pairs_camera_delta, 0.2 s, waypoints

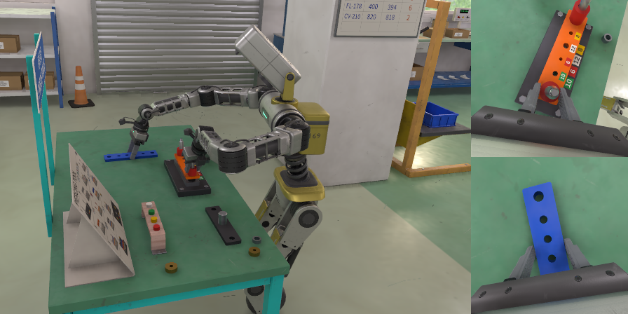R -476 -14 2072, -37 89 25, -37 -39 84, 58. L -170 45 1787, -29 60 74, 87 -15 46, 35. Base. Camera 861, 6 -91 -40

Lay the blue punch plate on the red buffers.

R: position x=+0 y=-1 z=+0 grip=-14 | L: position x=+0 y=+1 z=+0 rotation rx=-0.3 ry=+0.2 rz=-0.1 grip=+12 | base forward=+0 left=+0 turn_left=+0.0
